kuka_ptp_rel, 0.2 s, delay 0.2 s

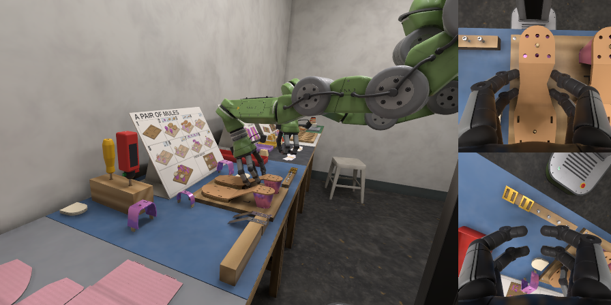R joints -2 -33 89 54 125 141 8, 450 -182 102, 1 0 -100, -50 87 0, 18, tips 19 -17 130, 18 16 131, -18 17 131, -18 -16 131. L joints -19 36 37 12 64 -142 -15, 510 14 51, -45 0 -89, 0 100 0, 48, tips 19 32 147, 18 -32 146, -18 -36 147, -18 34 147. Torso joints 705. Base. Camera 286 757 347, 39 -88 -26, -91 -42 4

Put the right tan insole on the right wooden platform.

R: GRIP(18.2)
L: PTP_REL {A1 0.06, A2 -0.21, A3 1.25, A4 -0.56, A5 0.76, A6 -0.99, A7 0.77}
L: GRIP(58.7)
L: SET_thumb({thumb_x 0.0, thumb_y 3.7, thumb_z 0.0})
L: SET_index({index_x 0.0, index_y -3.6, index_z 0.0})
L: SET_middle({middle_x 0.0, middle_y -2.4, middle_z 0.0})
L: SET_ring({ring_x 0.0, ring_y 2.4, ring_z 0.0})
